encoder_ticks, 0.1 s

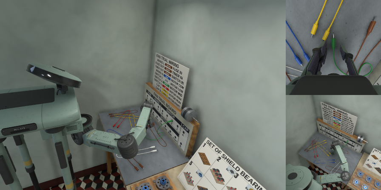R joints 62 104 -80 113 -68 90 130, 655 0 30, -3 12 -99, 97 22 -1, 41. Torso joints 529. Base. Camera 185 -874 867, 40 79 -46, 90 -42 7
2758,3226,1143,3334,1277,3070,3525,41,529,0,0,2048

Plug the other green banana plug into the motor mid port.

2758,3221,1134,3340,1267,3062,3527,41,529,0,0,2048
